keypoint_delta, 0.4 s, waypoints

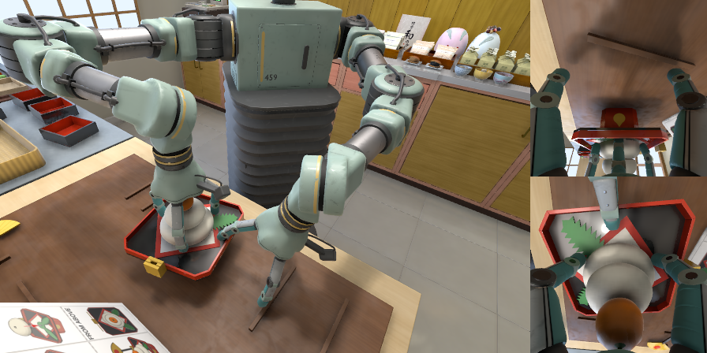R -137 411 354, 0 100 0, -81 0 -58, 104, tips 0 -60 147, 51 30 147, -52 30 147. L 8 453 303, -35 93 12, 15 18 -97, 142, tips 0 82 147, 71 -41 147, -71 -41 146. Base. Camera 515, 3 63 78, 100 -5 0

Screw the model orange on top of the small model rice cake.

R500469500506499505494500497t500497500i503501500m497501500 L500500500t500500500 B500500500
